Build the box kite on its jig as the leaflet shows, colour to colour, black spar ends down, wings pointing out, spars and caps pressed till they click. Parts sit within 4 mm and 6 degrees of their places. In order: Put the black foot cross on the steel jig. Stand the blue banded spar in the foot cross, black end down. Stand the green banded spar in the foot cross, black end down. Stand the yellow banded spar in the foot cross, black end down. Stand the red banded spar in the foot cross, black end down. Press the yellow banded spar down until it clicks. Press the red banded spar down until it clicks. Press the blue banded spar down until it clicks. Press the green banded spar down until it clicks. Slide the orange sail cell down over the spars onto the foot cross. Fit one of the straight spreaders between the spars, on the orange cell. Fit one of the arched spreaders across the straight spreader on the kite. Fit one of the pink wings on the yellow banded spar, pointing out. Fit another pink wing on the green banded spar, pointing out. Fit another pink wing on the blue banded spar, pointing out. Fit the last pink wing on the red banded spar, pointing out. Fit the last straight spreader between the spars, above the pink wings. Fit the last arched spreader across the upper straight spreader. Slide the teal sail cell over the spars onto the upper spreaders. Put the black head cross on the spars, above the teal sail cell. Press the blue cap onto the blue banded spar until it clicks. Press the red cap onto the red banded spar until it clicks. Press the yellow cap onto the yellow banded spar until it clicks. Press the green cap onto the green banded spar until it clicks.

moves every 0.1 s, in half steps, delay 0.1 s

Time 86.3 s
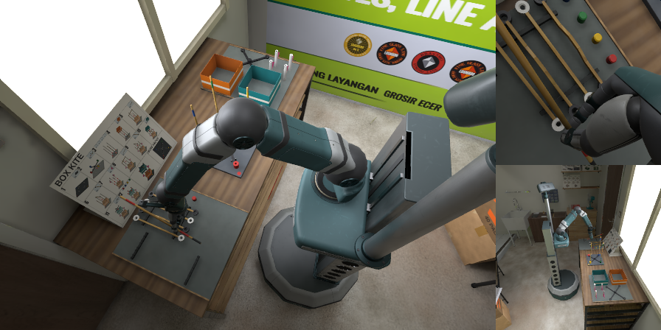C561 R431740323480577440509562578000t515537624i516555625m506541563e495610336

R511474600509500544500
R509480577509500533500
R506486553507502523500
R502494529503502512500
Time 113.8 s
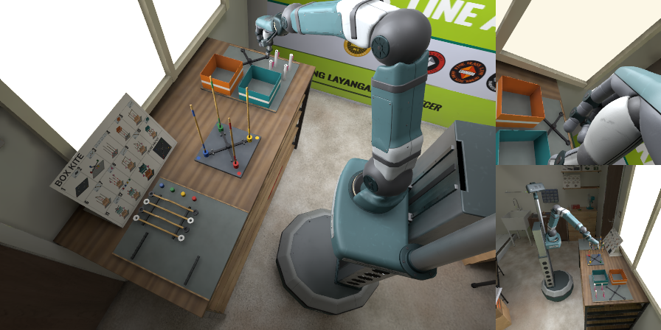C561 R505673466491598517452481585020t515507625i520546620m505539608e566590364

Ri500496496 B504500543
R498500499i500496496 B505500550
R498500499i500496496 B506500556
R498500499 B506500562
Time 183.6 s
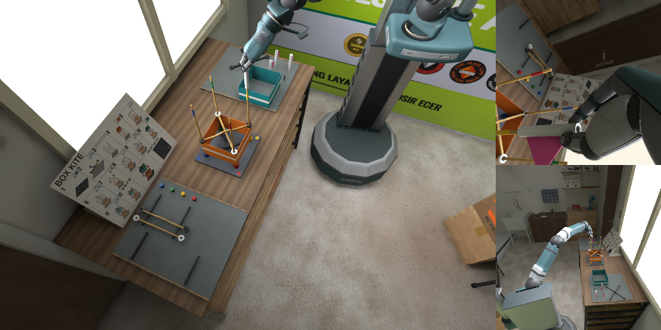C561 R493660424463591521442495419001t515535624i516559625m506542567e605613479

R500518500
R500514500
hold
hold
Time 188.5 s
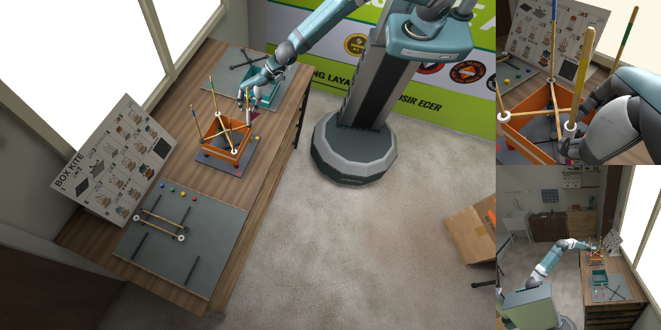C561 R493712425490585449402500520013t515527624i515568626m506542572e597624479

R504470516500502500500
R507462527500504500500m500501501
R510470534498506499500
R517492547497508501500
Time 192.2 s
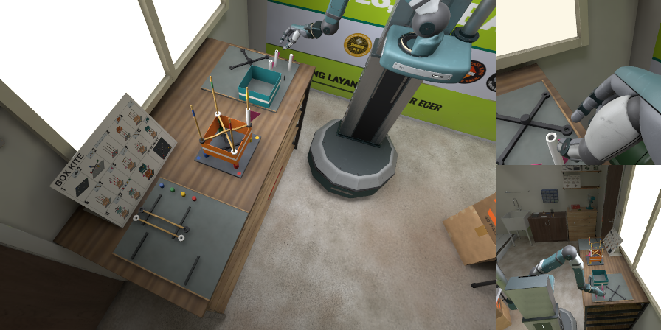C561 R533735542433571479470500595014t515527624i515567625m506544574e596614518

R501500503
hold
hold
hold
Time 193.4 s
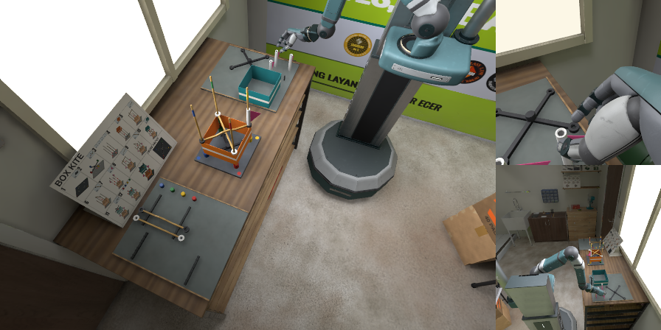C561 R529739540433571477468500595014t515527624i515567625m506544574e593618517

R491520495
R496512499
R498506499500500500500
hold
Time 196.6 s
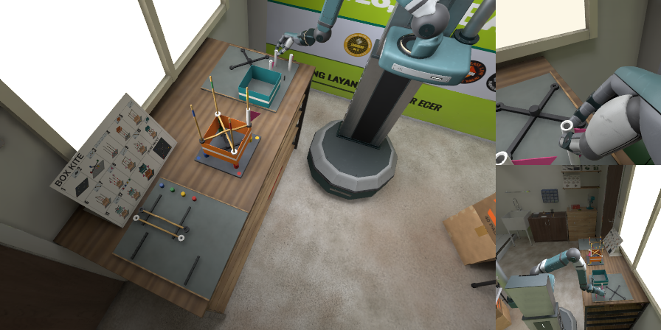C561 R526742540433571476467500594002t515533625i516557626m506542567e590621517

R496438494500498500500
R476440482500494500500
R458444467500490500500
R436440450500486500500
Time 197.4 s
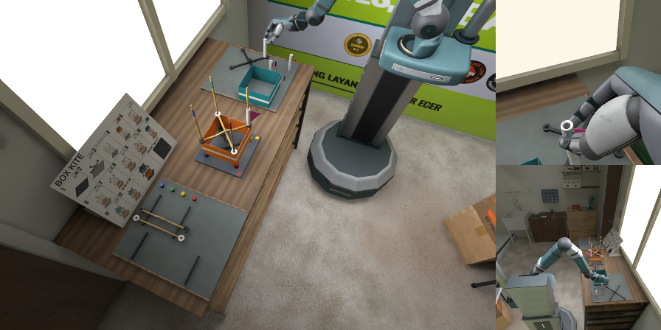C561 R510716526437571468454500589002t515533625i516557626m506542567e600605504

R424430416499482502500
R427430413499482502500
R432430411500482500500
R435430407500482500500
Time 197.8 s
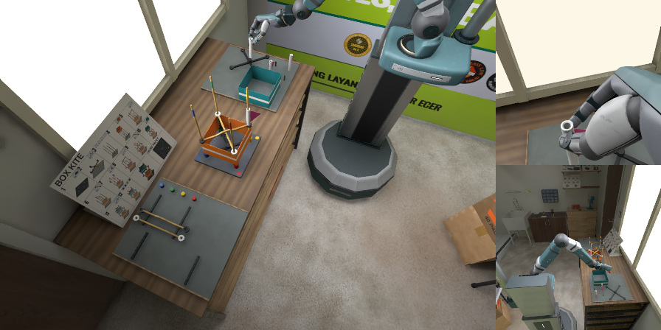C561 R494701509442570460443500582002t515533625i516557626m506542567e601601496

R436430406500482500500
R440432405500484500500
R444432402499484502500
R449432399499484502500
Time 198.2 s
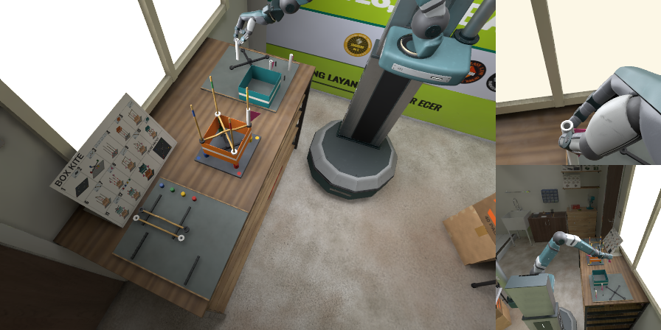C561 R481687490448571453433500574002t515533625i516557626m506542567e601601489

R451432398500484500500
R454434397500484500500
R457434393500484500500
R459434392500484500500
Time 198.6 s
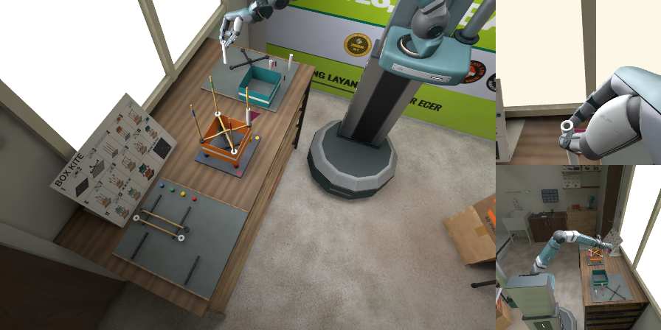C561 R472674472453571447426500567002t515533625i516557626m506542567e599602482

R463436395499484502500
R470446406499486502500
R475456420499490502500
R483474444497492501500
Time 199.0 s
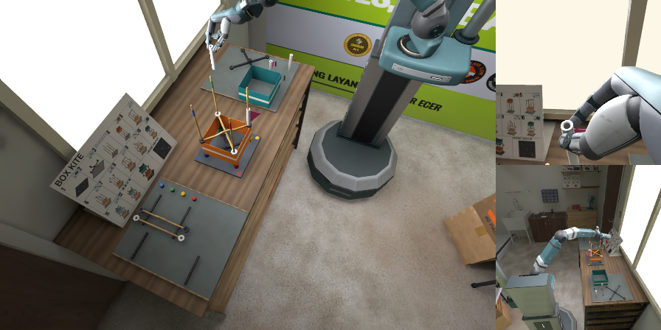C561 R464661450459571443419500558002t515533625i516557626m506542567e595606476

R490490465
hold
R500500494
R501500498
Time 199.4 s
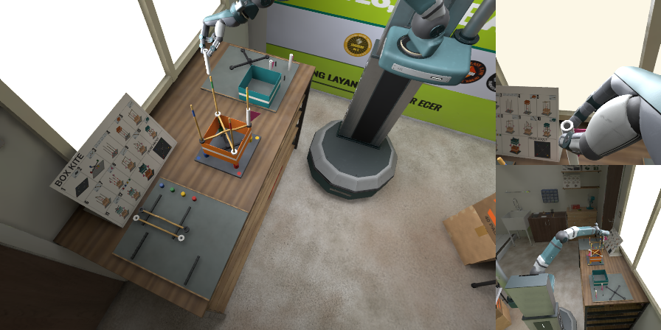C561 R461656439462570440416500554002t515533625i516557626m506542567e593609473

hold
hold
R499510502501500498500
R499518502499500496500
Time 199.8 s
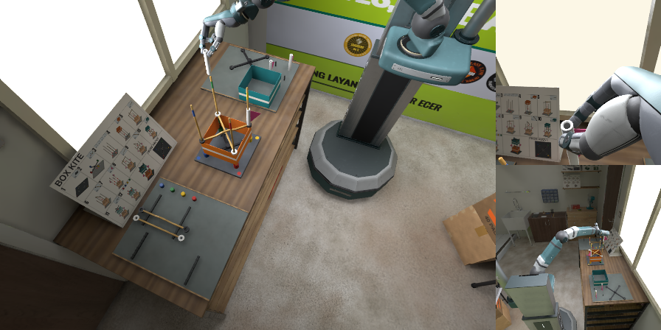C561 R461656439461570440416500554002t515533625i516557626m506542567e593609473

R499520502499500496500
R500514500501500498500
R502512501
R502514501
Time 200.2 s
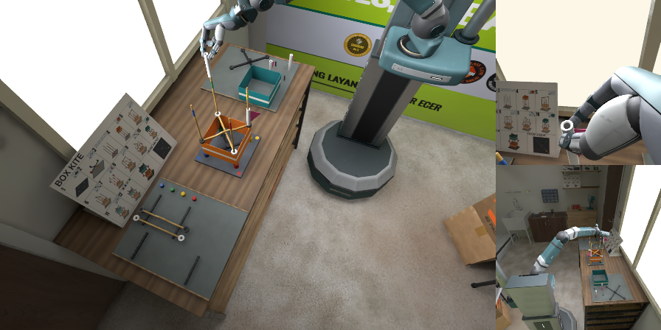C561 R461660439463571440416502555002t515533625i516557626m506542567e592610473

R500518500
R500518500
R500512500
hold
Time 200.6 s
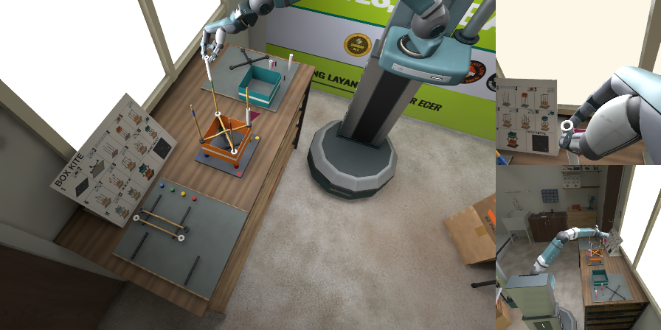C561 R461663439463571440416502555002t515533625i516557626m506542567e591611473

hold
hold
R500522500506496500500
R498546499511492497500
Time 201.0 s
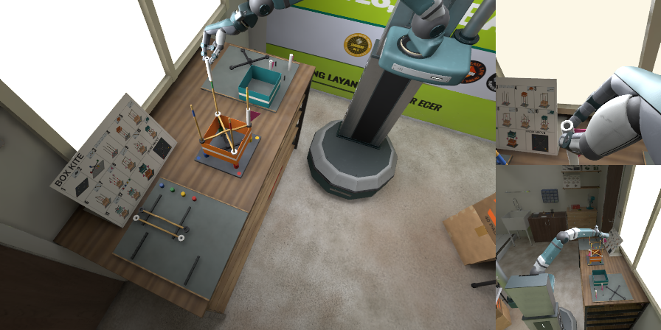C561 R461664440463572441416502554002t515533625i516557626m506542567e591611473

R496564499515490494500
R496568499515488492500
R499574497518488491500
R499576497515488492500
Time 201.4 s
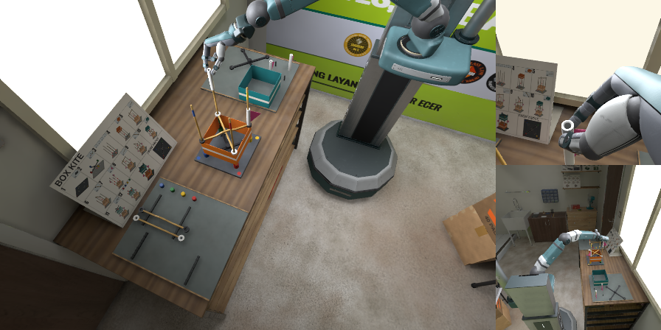C561 R461676440470578446413500549002t515533625i516557626m506542567e587616472

R498576499
R497576501503498499500
R499576502
R500574500
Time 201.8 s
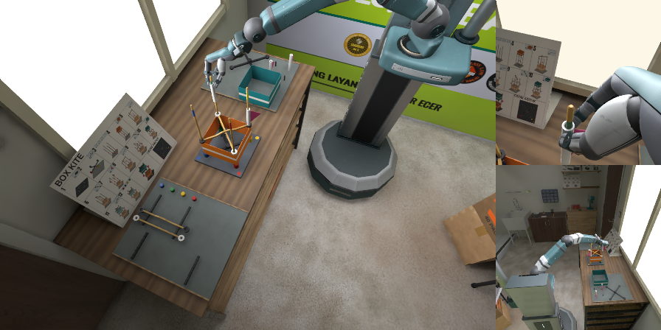C561 R460694439475583450410500544002t515533625i516557626m506542567e583622471

R500562500
R502548501
R501536503
R499528502
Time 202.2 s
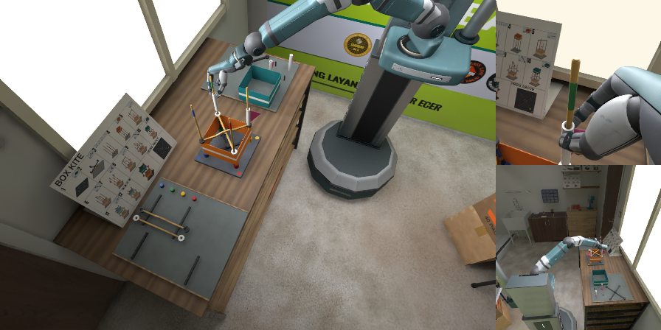C561 R461707439475583450410500544002t515533625i516557626m506542567e580628471

R500526500
R500524500
hold
hold
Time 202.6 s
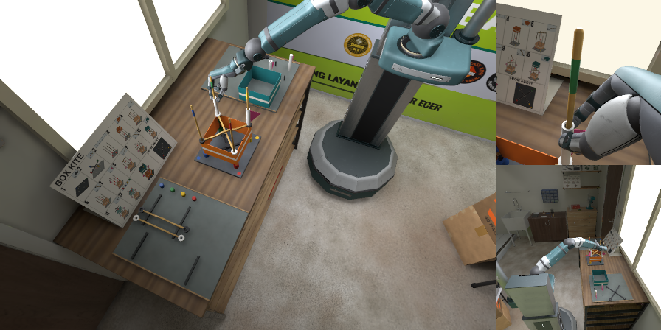C561 R460712439475583450410500544002t515533625i516557626m506542567e578631470

R502500501
hold
R500500500t500504499i500496499m500499499
Rt500501500i500499500
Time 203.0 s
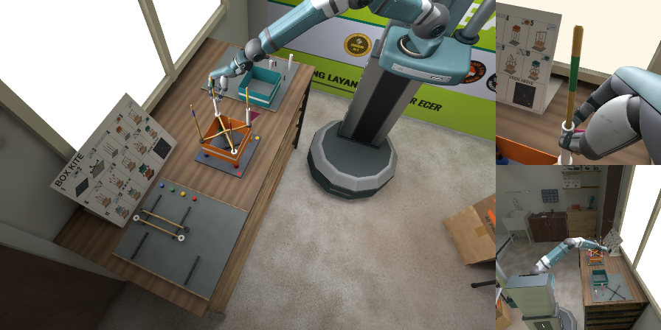C561 R461712440475583450410500544002t515533625i516557626m506542567e578631470

Rt500499500i500501500m500501500
Rt500497500i500503500m500501501
Rt500495500i499505500
Rt500491499i499511499m500500502
Rt500496500i499508500m500501504
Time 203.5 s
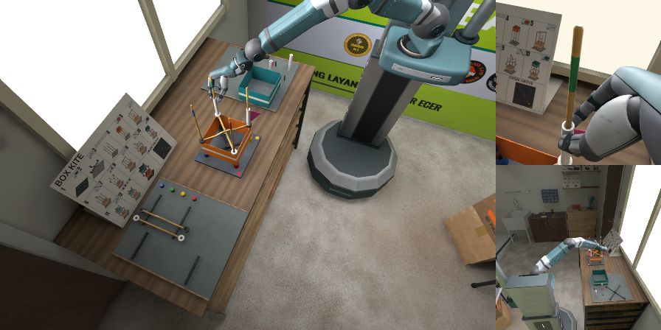C561 R460712440475583450410500544006t515530625i516560626m506543567e578631470

hold
Rt500501500i500501500m500501504
hold
Rm500500502
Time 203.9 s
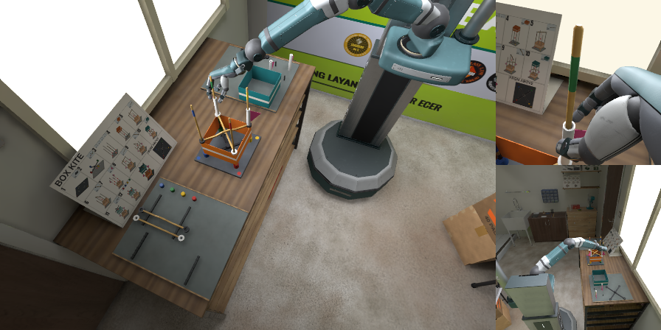C561 R460712440475583450410500544015t515526625i515568626m506543572e578631470

Rm500500502
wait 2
R505478510
R512460523500502500500
R520462534500504500500
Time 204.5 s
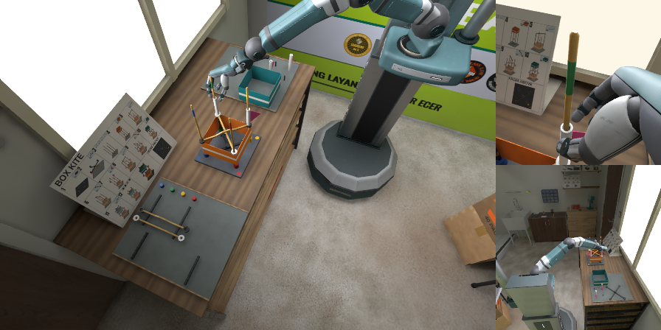C561 R461711440475583450410500544014t515526624i515568625m506543574e579630471

R529482545500506500500
R544500565500508500500
R558510586501512498500
R568516600501514498500
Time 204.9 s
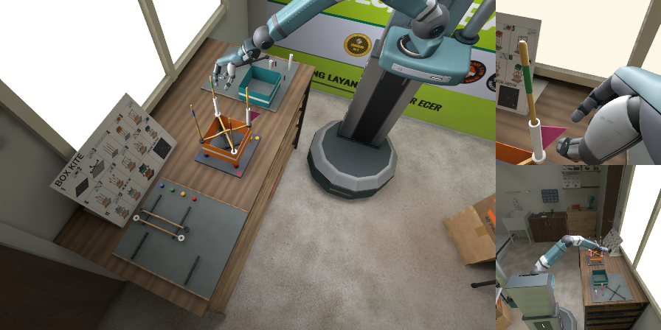C561 R467706450473583451412499548014t515526624i515568625m506543574e584620475

R573522606500516500500
R576526609500518500500
R575524611501518498500
R577524613501518498500
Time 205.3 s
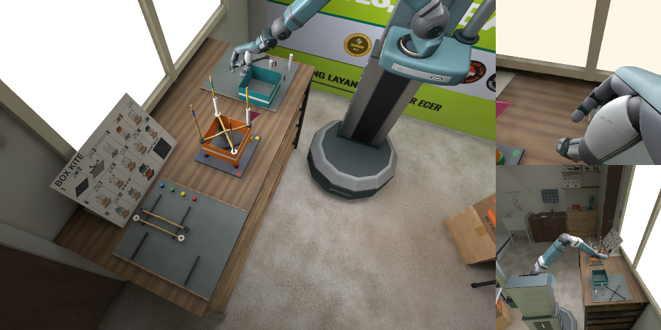C561 R484711474466583455419499559014t515526624i515568625m506543574e591611483

R575526613501520498500
R575526611501522498500
R577524611500522500500
R577524613500522500500
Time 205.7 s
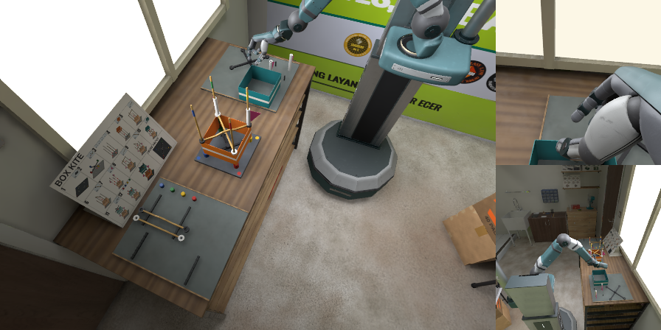C561 R499716497460583460429500570014t515526624i515568625m506543574e596605491

R575524613501524498500
R571524605501522498500
R566522595500522500500
R551516576500518500500
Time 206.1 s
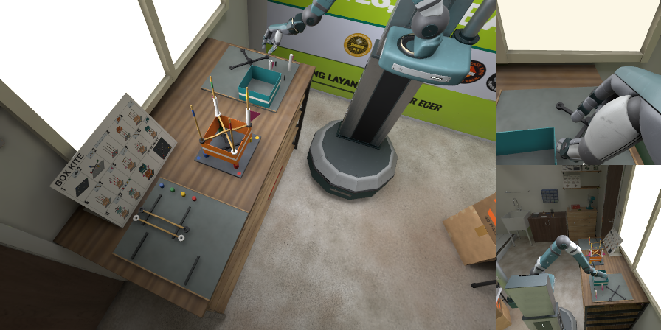C561 R514720519455583467441500581014t515526624i515568625m506543574e600603500

R535512554501512498500
R518506529
R506502513
hold
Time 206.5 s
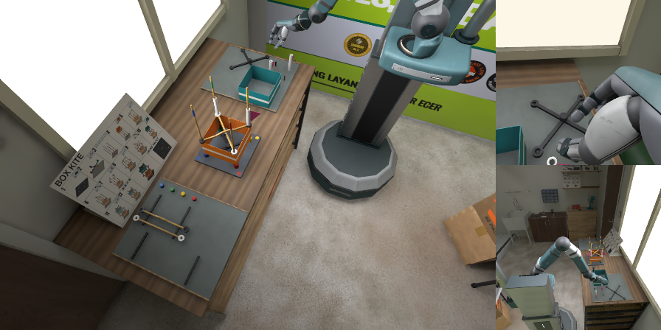C561 R520722528453583470447500585014t515526624i515568625m506543574e602603505

R501500503
B501500500
B509500498
B523500495
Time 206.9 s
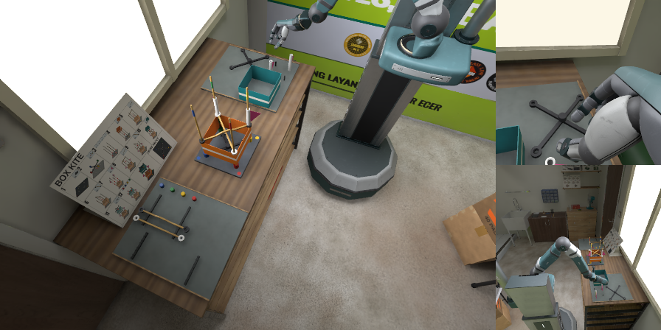C561 R521722528453583471447500585014t515526624i515568625m506543574e602603505

B539499488
B550499483
B555499483
B552499486
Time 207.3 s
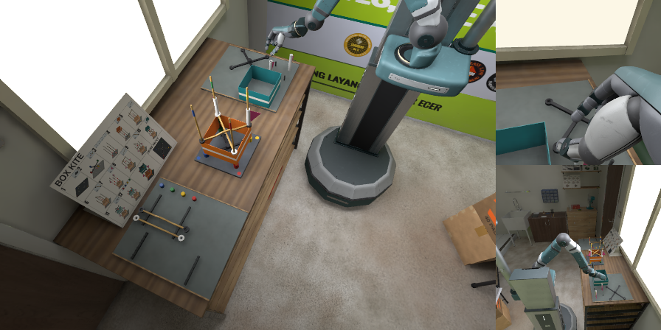C561 R515722515452583472449500586014t515526624i515568625m506543574e597603493

B544499487
B530499491
B514499495
hold
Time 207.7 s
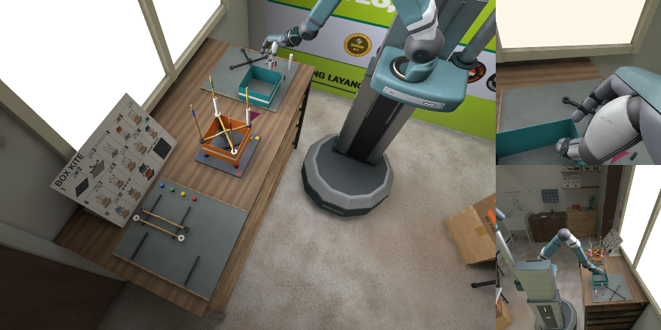C561 R509722504451583473452500588014t515526624i515568625m506543574e590603478

hold
hold
hold
hold
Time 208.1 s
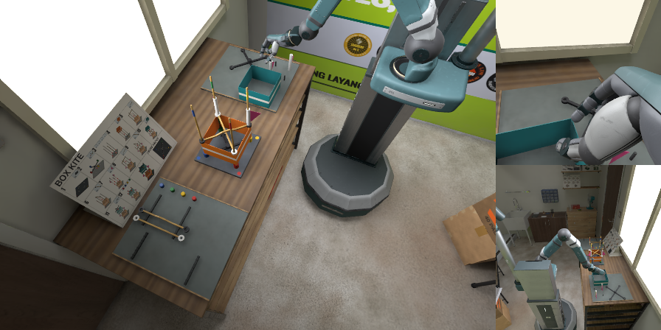C561 R509722505451583473452500588014t515526624i515568625m506543574e589603478

hold
hold
hold
R519504513500504500500 B500500500
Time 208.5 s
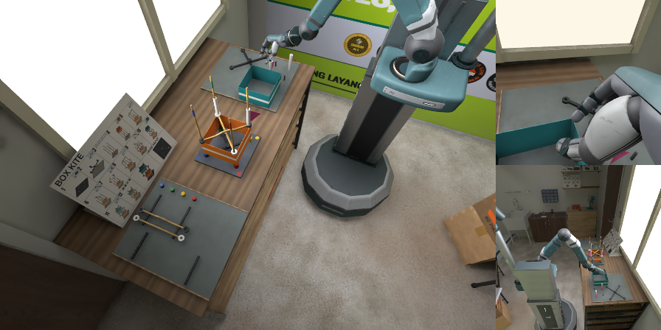C561 R509722505451583473452500588014t515526624i515568625m506543574e589603477

R540510527500508500500
R561514541500514500500
R575518551500518500500
R585522560500520500500
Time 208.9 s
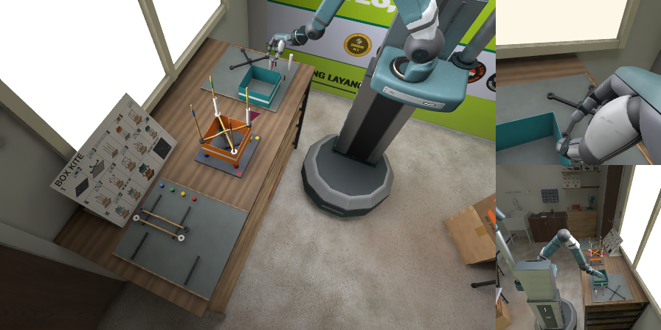C561 R518725511449583477458500591014t515526624i515568625m506543574e591603480

R590524564500522500500
R592524564500524500500
R591524564500524500500
R580522557500522500500
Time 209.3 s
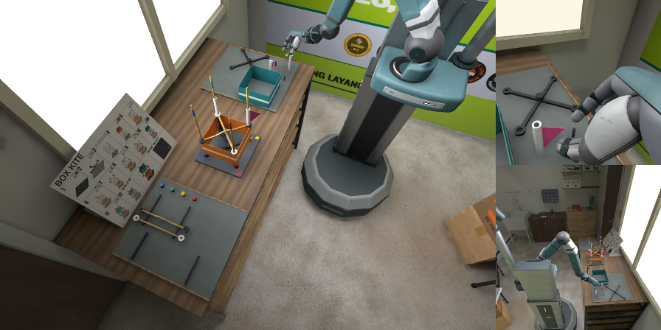C561 R537729524446583485474500596014t515526624i515568625m506543574e595603488

R568520547500518500500
R547518533500512500500
R530516520501508498500
R515510512
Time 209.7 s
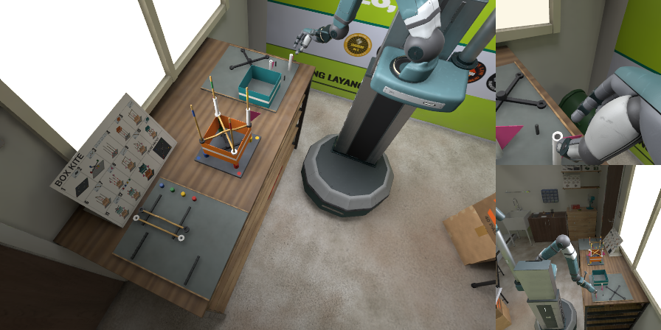C561 R548733532445583491485500599014t515526624i515568625m506543574e598605495

hold
hold
R500500500
R498502499
R486514496502496501500
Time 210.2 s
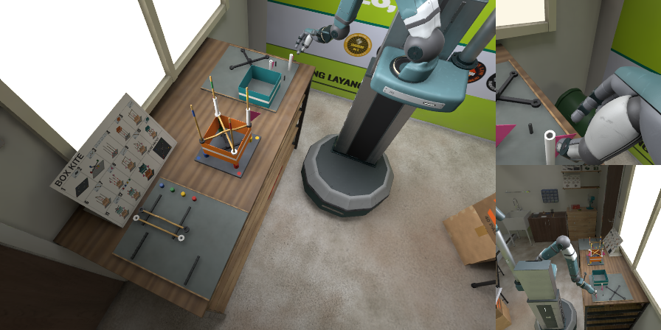C561 R550734533445583492486500599014t515526624i515568625m506543574e599606496

R474526495502494501500
R471530494500494500500
R476528496500496500500
R485524496500496500500
